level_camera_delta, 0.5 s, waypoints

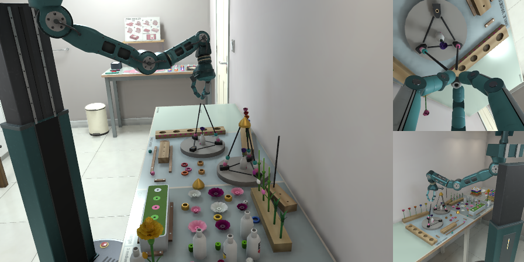R 10 349 1345, -15 94 30, -42 -34 84, 11, tips 0 -14 152, 8 5 153, -15 9 153. Base. Camera 620, -1 36 93, 100 3 0

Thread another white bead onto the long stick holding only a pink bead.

R495526506498500501489t500505498i494496497m508495497 B500500500
